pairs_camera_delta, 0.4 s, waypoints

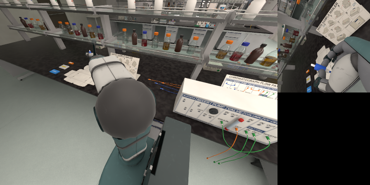R -317 -244 595, -86 -40 31, 38 -13 91, 1, tips 18 35 106, 20 57 108, 7 46 63. Base. Head -66 46. Camera 1590, 0 -70 -72

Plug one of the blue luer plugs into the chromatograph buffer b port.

position x=+3 y=+0 z=-2 rotation rx=+0.1 ry=-0.1 rz=+0.1 grip=-1 thumb thumb_x=+1 thumb_y=+8 thumb_z=-3 index index_x=+1 index_y=-8 index_z=-4 middle middle_x=+0 middle_y=+0 middle_z=+0 | base forward=-75 left=+0 turn_left=+0.3 | head pan=+0.1 tilt=+0.0
